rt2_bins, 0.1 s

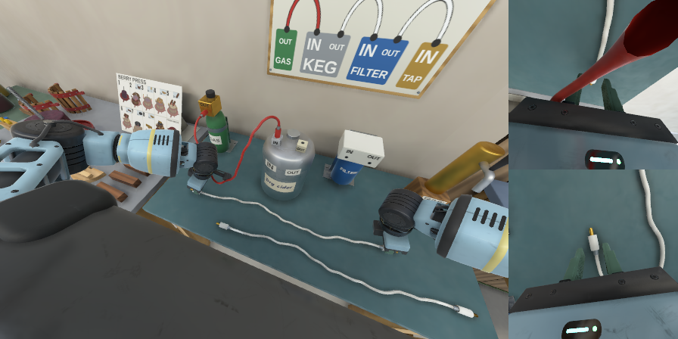R 474 -305 43, 2 -37 -93, -100 -5 0, 34. L 437 367 46, -2 37 -93, -100 -5 0, 34. Base. Camera 168 28 605, 60 23 -77, 37 -93 0

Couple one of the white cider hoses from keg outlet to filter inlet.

0 129 126 123 128 128 128 177 127 130 122 128 128 128 177 128 128 128
